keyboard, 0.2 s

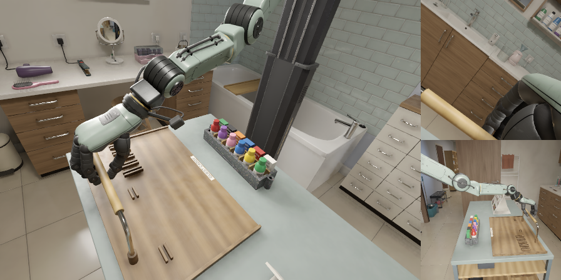R -201 380 328, -17 98 -13, -78 -21 -59, 11, tips 20 38 148, 27 68 150, 5 69 150, -16 69 146. Base. Camera 527, 7 61 79, 99 -12 0

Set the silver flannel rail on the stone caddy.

> a1 r7 w1 x11
